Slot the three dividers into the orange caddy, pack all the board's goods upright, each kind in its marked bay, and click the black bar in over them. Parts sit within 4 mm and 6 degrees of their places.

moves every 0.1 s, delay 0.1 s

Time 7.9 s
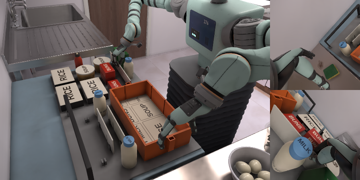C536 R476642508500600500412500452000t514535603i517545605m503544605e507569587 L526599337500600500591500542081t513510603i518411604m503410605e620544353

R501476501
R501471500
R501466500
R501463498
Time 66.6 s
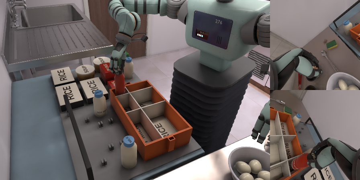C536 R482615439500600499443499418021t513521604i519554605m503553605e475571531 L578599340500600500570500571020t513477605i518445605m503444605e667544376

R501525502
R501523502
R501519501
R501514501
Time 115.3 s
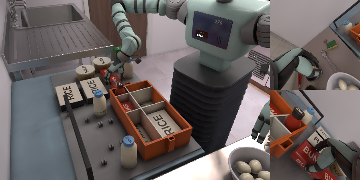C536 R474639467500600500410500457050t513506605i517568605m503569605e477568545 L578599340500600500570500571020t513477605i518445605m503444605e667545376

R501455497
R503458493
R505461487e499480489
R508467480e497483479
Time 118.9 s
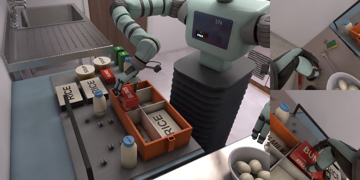C536 R491628420499600501409500458050t512506605i517568605m503569605e481566495 L578599340500600500570500571020t513477605i518445605m503444605e667545376

R500514501
R500514501499500500500
R500512501
R500508502
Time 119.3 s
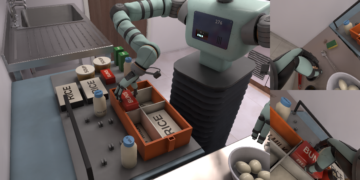C536 R491634419499600500409499458050t512506605i517568605m503569605e481570495 L578599340500600500570500571020t513477605i518445605m503444605e667545376

R500504502
hold
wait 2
R501499501t500510500i500493500m500496500
Rt500501500i500499500m500499500
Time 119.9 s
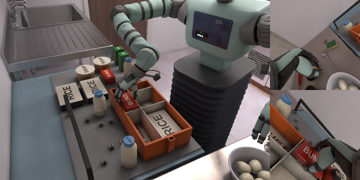C536 R491636419499600500409499458051t512506605i517569605m503569605e481571495 L578599340500600500570500571020t513477605i518445605m503444605e667545376

Rt500499500i500501500m500501500
Rt500499500i500502500m500502500
Rt500499500i500503500m500503500
Rt500498500i500503500m500503500
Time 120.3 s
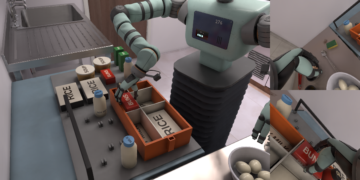C536 R491636419499600500409499458055t512503605i517571605m503570605e481571495 L579599340500600500570500571020t513477605i518445605m503444605e667545376

Rt500496500i500508500m500509500
Rt501498500m500511500
Rm500512500
Rm501508499
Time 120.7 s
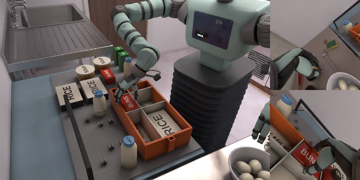C536 R491636419499600500409499458066t512501605i517578605m503580605e481571495 L578599340500600500570500571020t513477605i518445605m503444605e667545376

Rm500501500
R500498502m500497500
Rm500496500
Rm500497500
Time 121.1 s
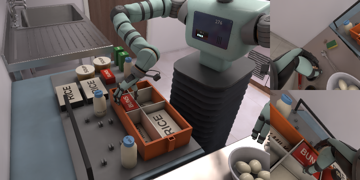C536 R491636419499600500409499458066t513501605i517578605m503580605e481571495 L578599340500600500570500571020t513477605i518445605m503444605e667545376

hold
R500497501
R500494501
R498491500499500503500
R493490498497500507500
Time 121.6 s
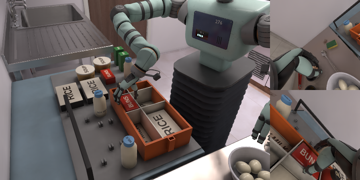C536 R491634419499600500409499458065t513501605i517578605m503579605e481570495 L578599340500600500570500571020t513477605i518445605m503444605e667545376

R489493496495500510500
R487497494494500511500
R489500495495500509500
R494502499497500505500
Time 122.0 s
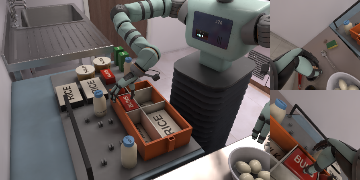C536 R485633416484599493410483459065t513501605i517578605m503579605e482571494 L578599340500600500570500571020t513477605i518445605m503444605e667545376

R497503501499500502500
R497504501
R497504501
R496506502
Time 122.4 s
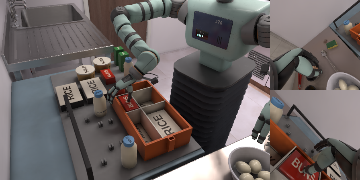C536 R484634416481598491411479459066t513500604i517578605m503579605e482573494 L579599340500600500570500571020t513477605i518445605m503444605e667545376

R495506501
R495506501500500501500t499501500
R495504501
R496502502t498504501
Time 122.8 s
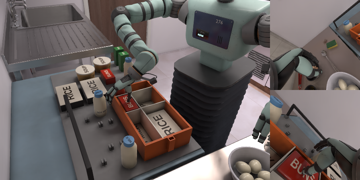C536 R483634416482598492411480459069t514497604i517578605m503579605e482573494 L579599340500600500570500571020t513477605i518445605m503444605e666545375

R497498502t498505501
R498494502t497507501
R500493502
R502494502t500501500
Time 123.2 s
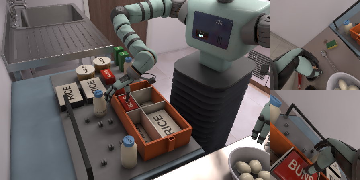C536 R481633416482598492411480459064t512501605i517578605m503579605e481572495 L578600340500600500570500571020t513477605i518445605m503444605e666545376

Rt501499500
R501498501t501498500
hold
hold
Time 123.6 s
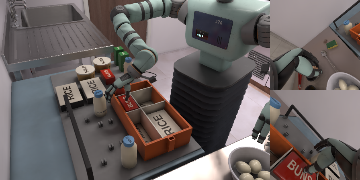C536 R482632416481598491411479459065t512501605i517578605m503579605e481572495 L579599340500600500570500571020t513477605i518445605m503444605e667545376

R500496501t500496500i500503500m500503500
R500491502t500491499i500509500m500509500
R499486502t500486496i501513497m500514498
R498483503t500484494i500515494m500517495
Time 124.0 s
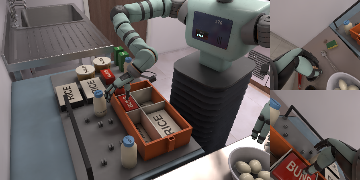C536 R482630416481598491411479459077t512495604i517585605m503584605e481570495 L578599340500600500570500571020t513477605i518445605m503444605e667545376

R492484506500500499500t500483491i500516490m500517491e497488507
R483487510t499487493i500516491m500512493
R474493515501500498500i500508493
R466499520501500497500t500497497
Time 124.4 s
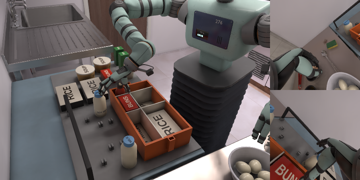C536 R476624419482598492411480459081t512477596i518603597m503602597e479566502 L579599340500600500570500571020t513477605i518445605m503445605e667544376

R458504524501500497500t501499499i500500499
R453508526501500497500
R452510527501500497500e495502527
R452512527502499497500e497502523
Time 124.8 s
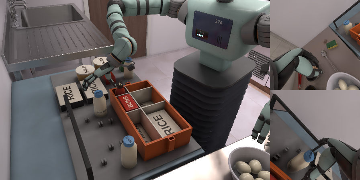C536 R457628429487599494410486459081t513475595i518604595m503604597e476567515 L578599340500600500570500571020t513477605i518445605m503444605e667544376

R452515527502500497500e498506519
R452517527501500498500e498508514
R454519526501500498500
R456518524501500497500
